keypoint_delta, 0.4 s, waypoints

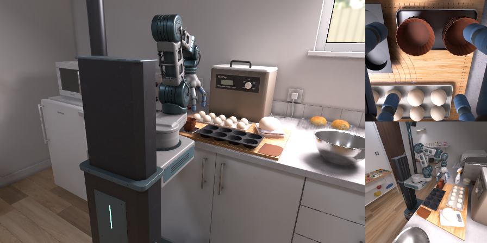R 42 284 1163, 0 100 0, -23 0 97, 134, tips 0 -76 158, 75 0 158, 0 77 157, -75 0 158. Base. Camera 1281, 1 31 95, 100 -2 0

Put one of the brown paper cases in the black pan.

R500533475493499533509500465t500518500i483500500m500481500r517500500
